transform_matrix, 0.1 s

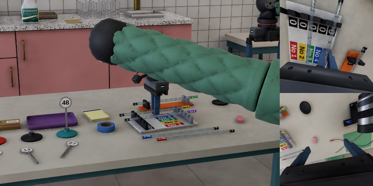R 802 24 211, 0 0 -100, 0 -100 0, 110. L 854 416 29, 0 0 -100, 99 15 0, 8. Camera -703 850 574, 93 -22 -28, -23 -97 0
right matrix: 1.000 0.000 -0.002 0.802 0.000 -1.000 -0.002 0.024 -0.002 0.002 -1.000 0.211; gripper: 0.110
left matrix: -0.147 0.989 -0.003 0.854 0.989 0.147 -0.001 0.416 0.000 -0.003 -1.000 0.029; gripper: 0.008

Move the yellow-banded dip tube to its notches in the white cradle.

right matrix: 1.000 -0.001 -0.001 0.802 -0.001 -1.000 -0.001 0.024 -0.001 0.001 -1.000 0.211
left matrix: -0.147 0.989 -0.003 0.854 0.989 0.147 -0.001 0.416 -0.001 -0.003 -1.000 0.034; gripper: 0.000
